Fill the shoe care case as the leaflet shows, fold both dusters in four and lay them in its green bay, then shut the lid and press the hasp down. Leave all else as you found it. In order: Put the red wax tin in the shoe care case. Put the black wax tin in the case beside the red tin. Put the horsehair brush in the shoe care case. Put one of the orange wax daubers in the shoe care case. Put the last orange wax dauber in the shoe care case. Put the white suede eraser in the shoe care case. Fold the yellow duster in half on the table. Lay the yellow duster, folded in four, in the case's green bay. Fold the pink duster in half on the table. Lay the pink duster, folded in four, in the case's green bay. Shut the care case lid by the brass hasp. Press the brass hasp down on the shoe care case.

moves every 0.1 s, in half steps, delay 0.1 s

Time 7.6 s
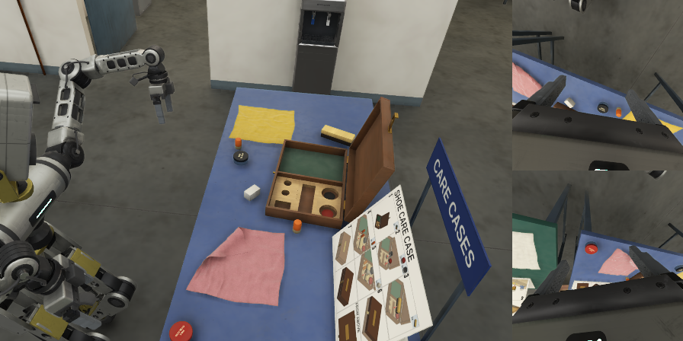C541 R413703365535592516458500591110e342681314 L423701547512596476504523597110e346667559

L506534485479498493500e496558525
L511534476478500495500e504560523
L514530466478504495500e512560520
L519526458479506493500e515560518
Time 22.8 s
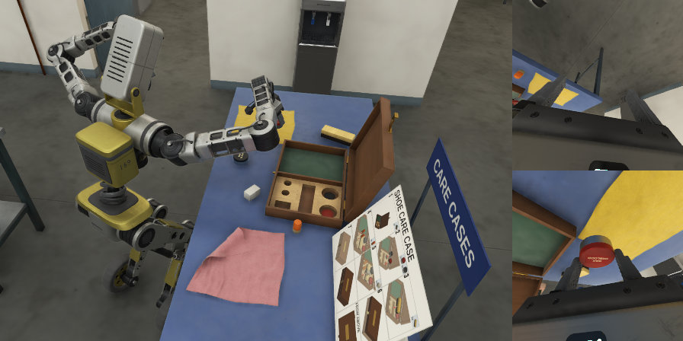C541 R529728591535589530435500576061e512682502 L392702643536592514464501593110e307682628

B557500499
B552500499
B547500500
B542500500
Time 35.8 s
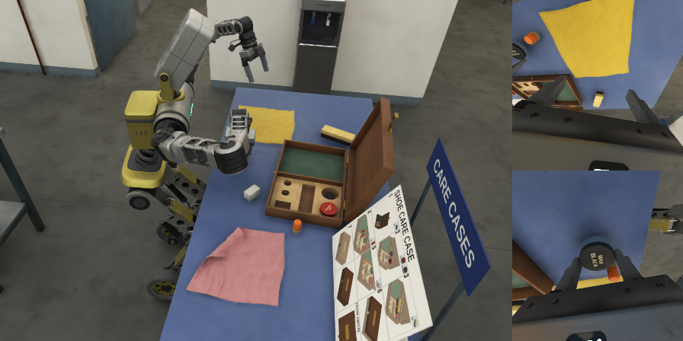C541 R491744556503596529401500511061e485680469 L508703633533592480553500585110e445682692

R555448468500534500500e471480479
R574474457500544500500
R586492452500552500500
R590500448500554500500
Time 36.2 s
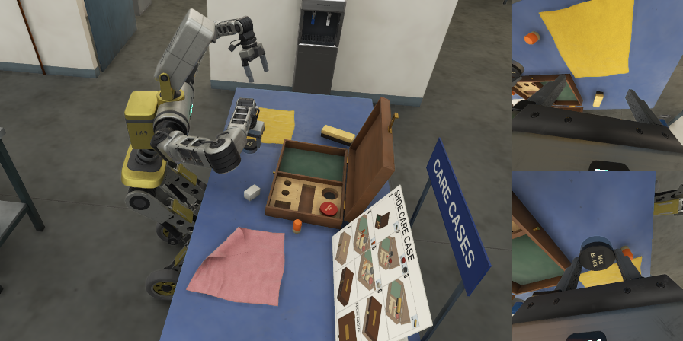C541 R502732550509596528406500533060e479676465 L508703633533592480553500585110e445682692

R590500448500554500500
R590502448498554500500e498498498
R588502448498554498500e502494504
R588500448498554498500e506496508
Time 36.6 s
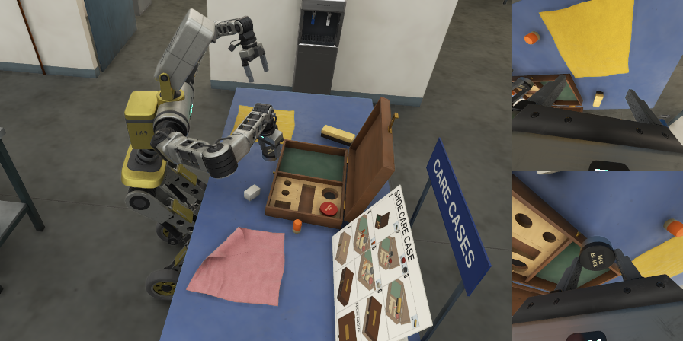C541 R522733538519596522427499569060e478678462 L508702633533592480553500585110e445682692

R588500448500554500500e509496512
R588498446500554500500
R586498446498554498500
R586500448498554498500
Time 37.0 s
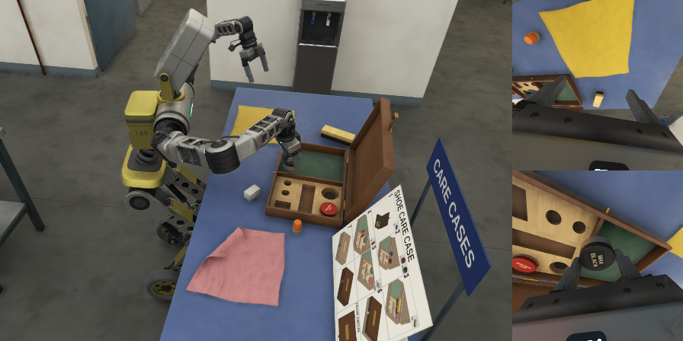C541 R542732526526596512461499592060e480677465 L508703633533592480553500585110e445682692

R586500448500554498500
R586502448500554500500
R584506450500550500500e534504547
R572520457498536498500
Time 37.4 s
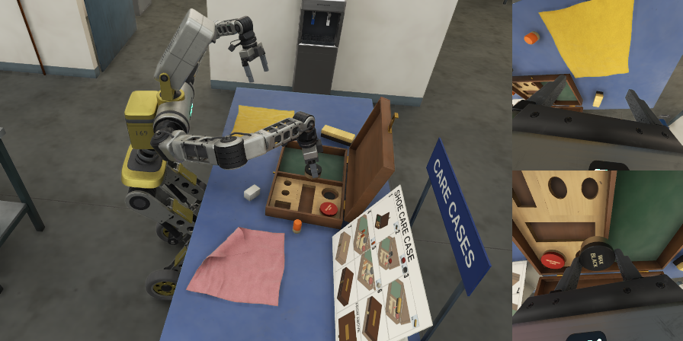C541 R561733514529596500503500600060e487678472 L508702633533592480553500585110e445682692

R558532464498520498500
R541536476500508500500
R529530485
R514516495500500498500
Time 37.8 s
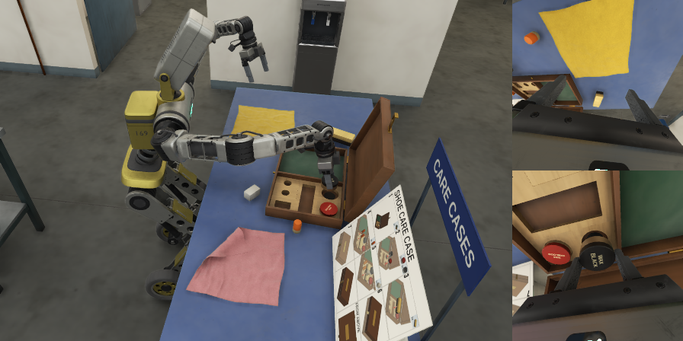C541 R574739506528596494521500598061e493683480 L508703633533592480553500585110e445682692

hold
hold
hold
R500500500
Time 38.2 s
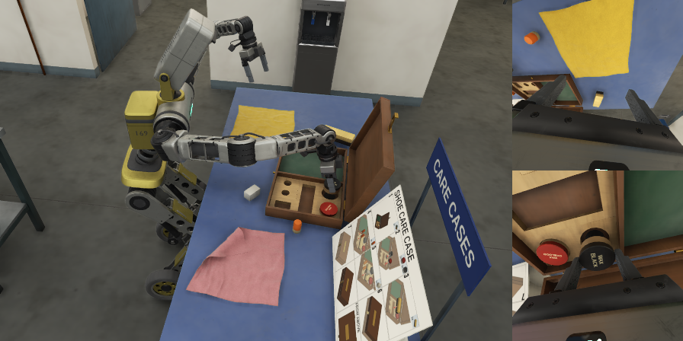C541 R576741505529596494522500598061e494684480 L508703633533592480553500585110e445682692

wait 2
R498510500
R498520498
R498524498
R500522500
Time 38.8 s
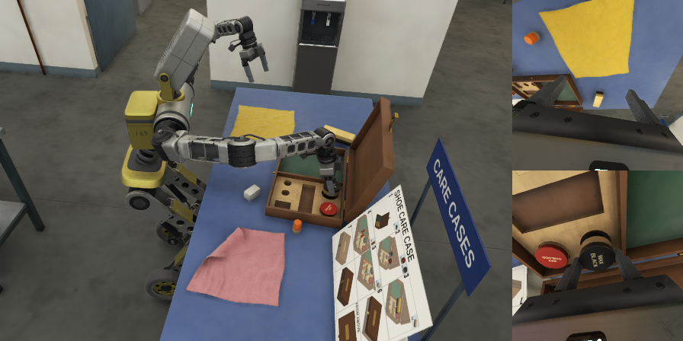C541 R575744505529596494522500598061e494685480 L508703633533592480553500585110e445682692

R500520500
R500516500
R500508500
hold
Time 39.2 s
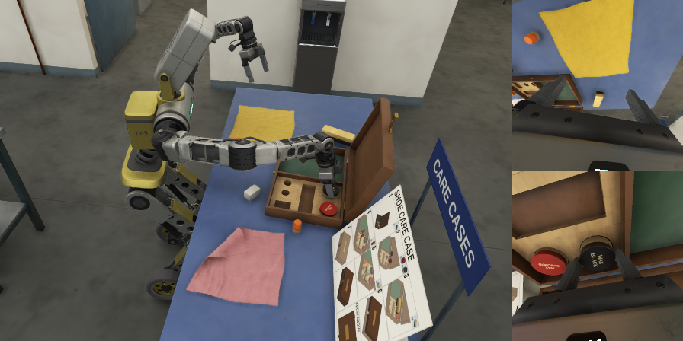C541 R575748505529596494521500598061e494687479 L508703633533592480553500585110e445682692

hold
R500504500
R500510500
R500514500
R500512500
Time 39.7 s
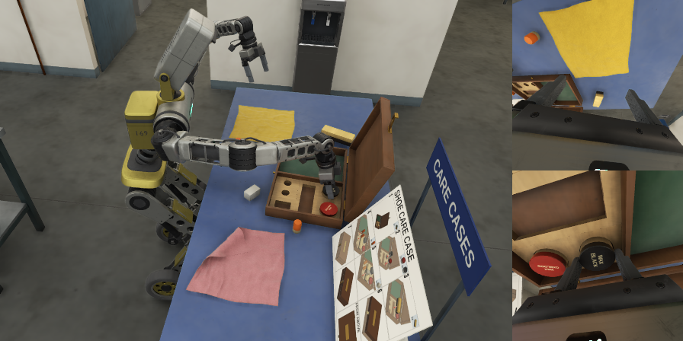C541 R575749505529596494521500598061e494688479 L508703633533592480553500585110e445682692

hold
R498506500498500502510
R498506500498500502506
hold
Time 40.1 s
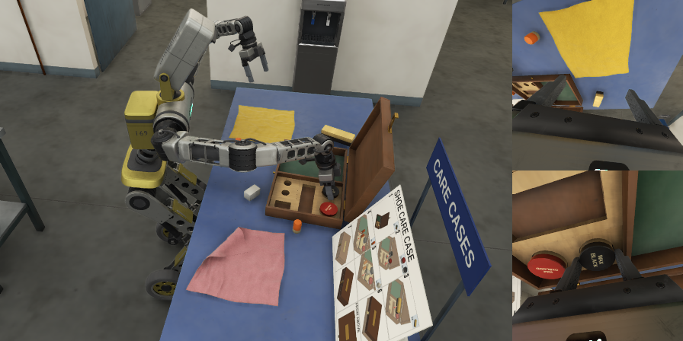C541 R575750505529596494522500598068e494688479 L508702633533592480553500585110e445682692

hold
hold
hold
R502484500e498486504 L507506512500496500466
R500464500 L517514529500492498500
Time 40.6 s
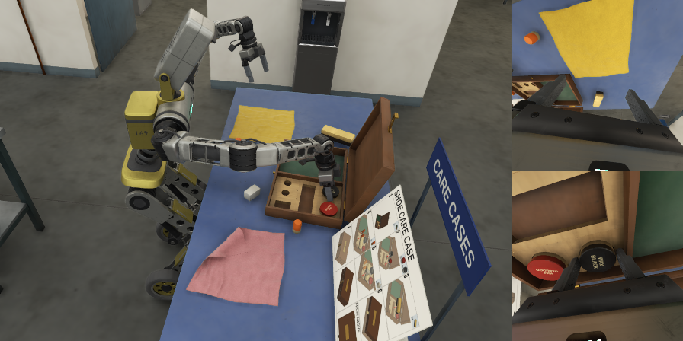C541 R575751505528596493522501598067e494689479 L508703633533592480553500585110e445682692

R496440502500498500500 L528528553500484498500
R484426501500494500483 L541538574498478498500
R454430502500482502500 L548544586498474496500
R420446507500470504500e450464442 L550546590500472496500
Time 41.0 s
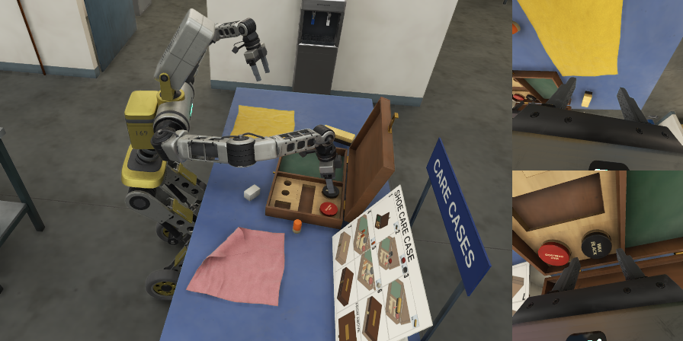C541 R574739505529596494519500598062e493683479 L514708644536592483543500590076e442687694

R398462508500464506500e439472431 L550548590500472496500
R386472509500458506500e435486429 L552548592500472496500
R382476509500456506500e433496433 L552548594500472496500
R380476509498456506500e434502441 L550548594500472496500
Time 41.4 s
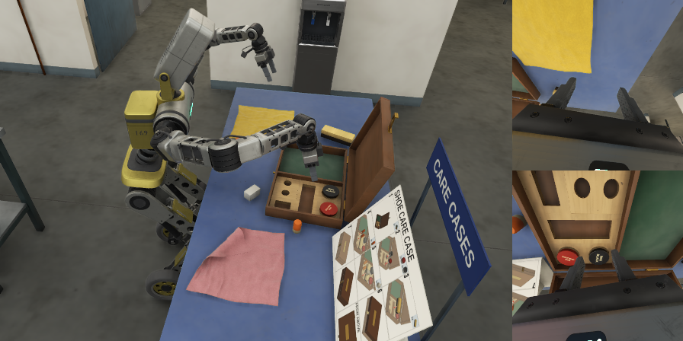C541 R553729507527596501493501600050e480677464 L526719664541591490524500597076e440692695

R380476509498456506500e438508449 L550548594500472496500
R382476509500456508500e442512455 L552546592500472496500
R386476507500458508500e446514462 L550544588500472496500
R394478507500460506500e451514468 L547540580500476496500
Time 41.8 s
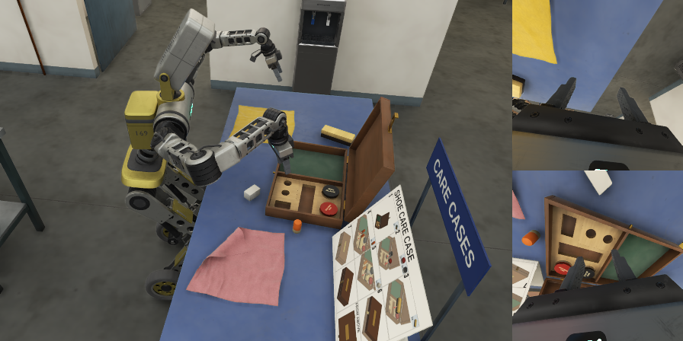C541 R527723509522597508461501592050e466678453 L537729684544590499503500600076e442694695

R420484507500470506500 L534528559500482496500
R450490504500482504500 L521518535500488496500
R476496501500492504500 L511508516
hold
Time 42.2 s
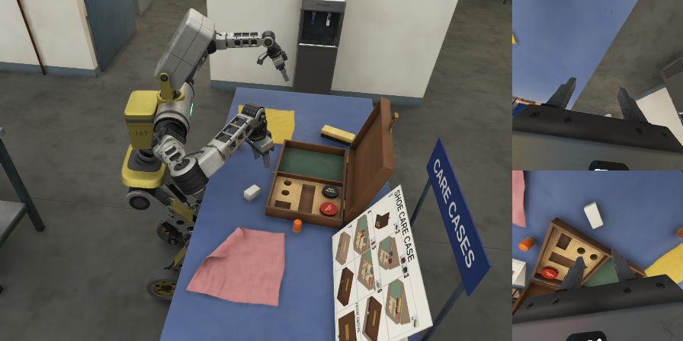C541 R509720510517598512441500581050e458681447 L544736698546589505488500599076e447694694

hold
R500502502
hold
L500500500
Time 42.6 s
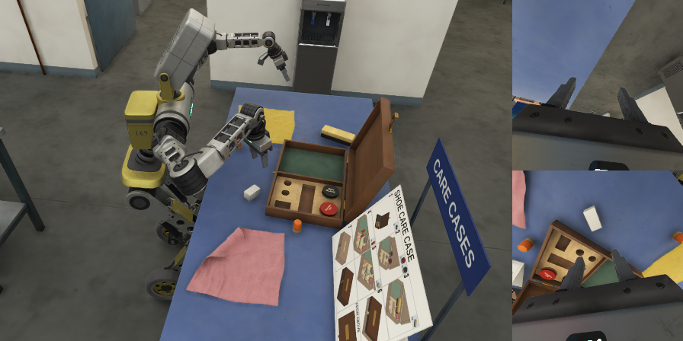C541 R508719510516598512440500580050e458681447 L544736699546589505488500599076e447694694

B500500497
B500500488
B500500476
R500500498 L502500498 B500500463
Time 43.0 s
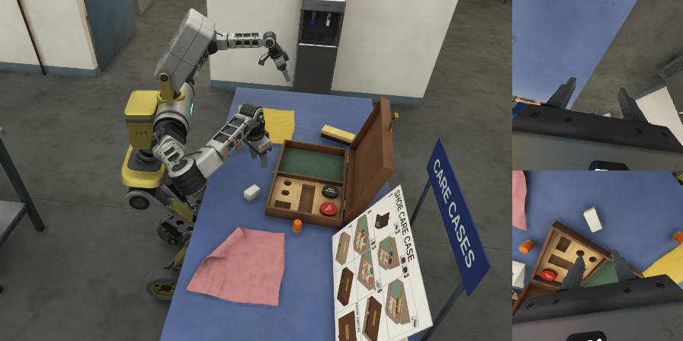C541 R508720509516598512442500581050e456681447 L546737697546589505489500599076e449694693

B500500451
R500500498 L502500496 B500500442
B500500435
R498500498 B500500429
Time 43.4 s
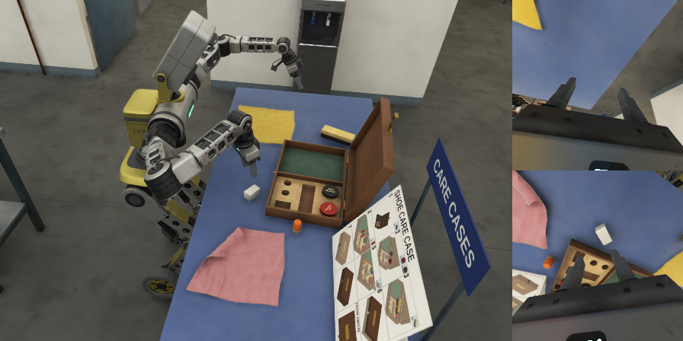C541 R498720496517598509454500589050e438681442 L564737676546589498504500600076e467694687

B500500426
B500500426
L500500500 B500500427
B500500431
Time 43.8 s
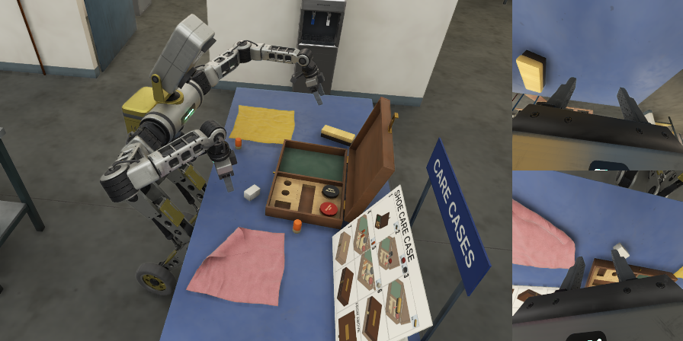C541 R480720479519598505475500597050e409681440 L584737640545589488526500597076e492694672

B500500438
B500500447
B500500457
R503500501 L499500503 B500500468
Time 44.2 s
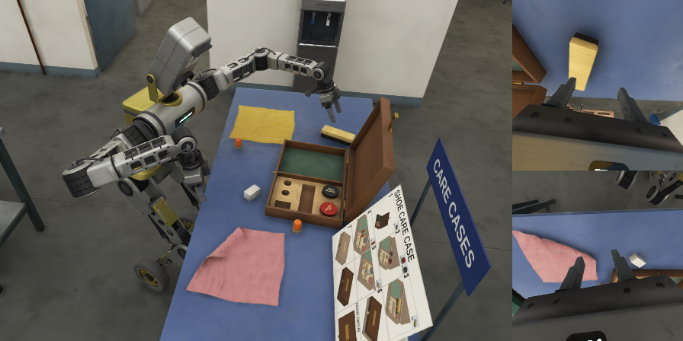C541 R462720468520598502494500600050e385681443 L595737606542589480544500590076e511694655

B500500480
hold
R501500502 L501500504
hold
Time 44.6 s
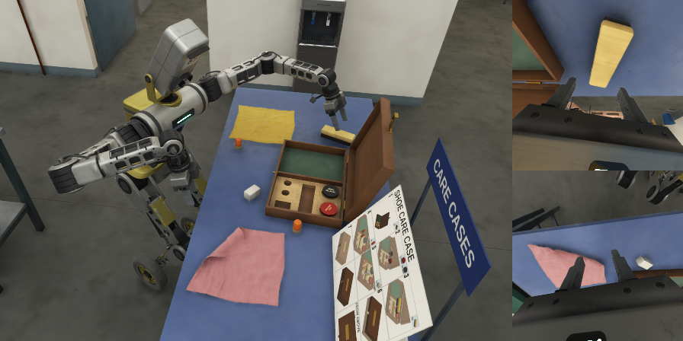C541 R455720465520598500501500600050e377681446 L597737594540589477550500587076e517694649

L500500500
hold
hold
L500500500
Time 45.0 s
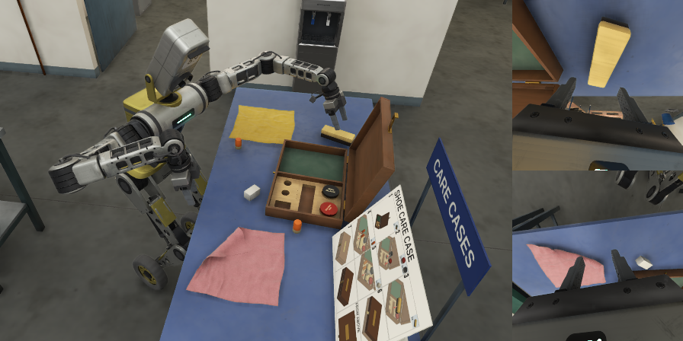C541 R455720465519598500500500600050e377681445 L597737595540589477550500587076e516694649

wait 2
E503500
E522500
E551500
E578500
E589500
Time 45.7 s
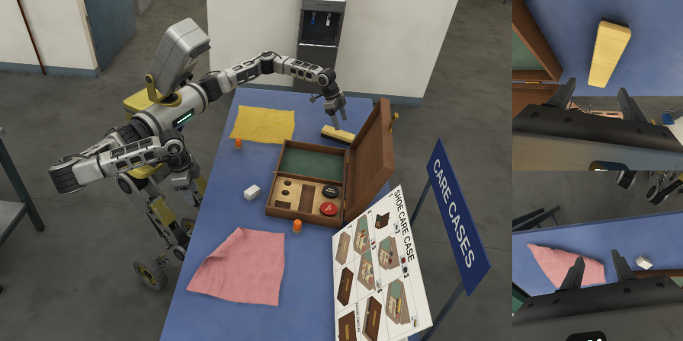C541 R455720465519598500500500600050e377681445 L597737595540589477550500587076e516694649

E578500
E550500
hold
hold
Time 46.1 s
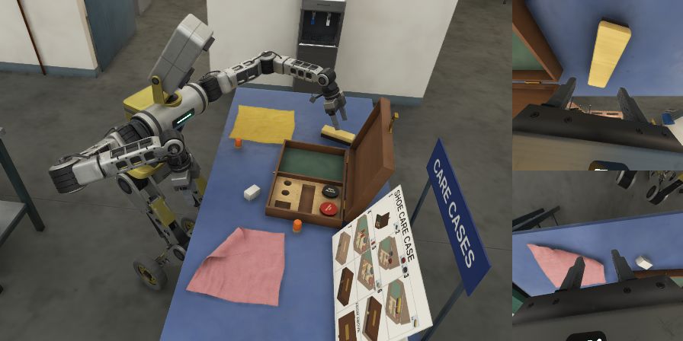C541 R455720465519598500500500600050e377681445 L597737595540589477550500587076e516694649

hold
hold
hold
hold
L500518502
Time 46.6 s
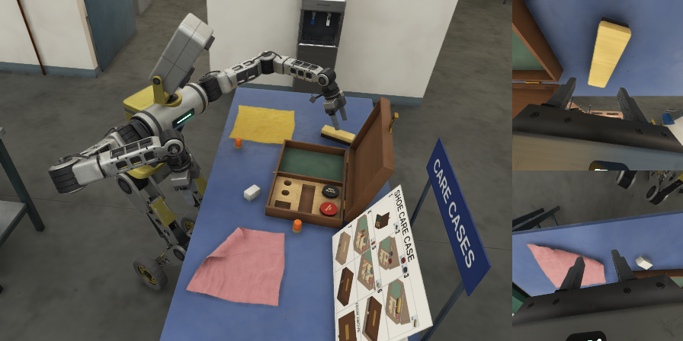C541 R455720465519598500500500600050e377681445 L597737595540589477550500587076e517694649

L501536504
L501548506
L501550506
L499546504
